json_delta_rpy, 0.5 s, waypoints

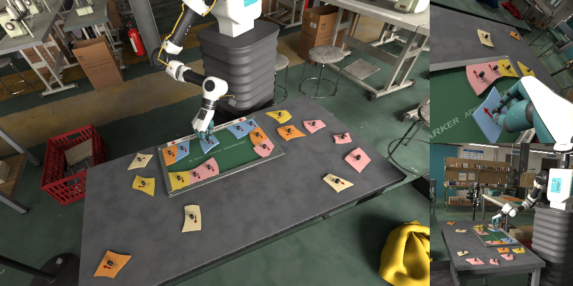R 243 -460 72, 1 0 -100, 21 -98 0, 1, tips 15 35 125, 16 58 126, 7 44 65, -10 41 58, -22 40 54. Base. Camera 819 -797 737, -58 37 -72, 64 76 -13

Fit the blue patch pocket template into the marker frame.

{"arm": {"position": {"x": -66.5, "y": -23.5, "z": -27.2}, "rotation": {"roll": 0.0, "pitch": 0.3, "yaw": -12.4}, "grip": 0.00, "thumb": {"thumb_x": 1.4, "thumb_y": 9.2, "thumb_z": -2.4}, "index": {"index_x": 1.1, "index_y": -9.3, "index_z": -2.9}, "middle": {"middle_x": -0.1, "middle_y": -0.1, "middle_z": -0.2}, "ring": {"ring_x": -0.1, "ring_y": 0.1, "ring_z": -0.3}, "little": {"little_x": 0.3, "little_y": 0.0, "little_z": 0.1}}, "base": {"forward": 0.3, "left": 0.7, "turn_left": 0.0}}
